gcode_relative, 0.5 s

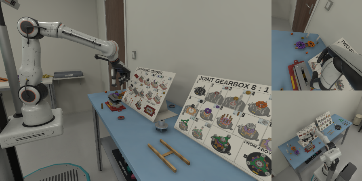R 572 -40 141, -5 0 -100, 79 61 -4, 23, tips 24 35 155, 24 98 156, 9 61 105, -14 57 94, -30 56 84. Base. Camera 232 -1001 387, 43 86 -26, 89 -45 -1

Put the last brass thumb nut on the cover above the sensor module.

G91 G1 X36.1 Y107.3 Z33.0 A-3.0 B2.0 C-20.0 S23.3
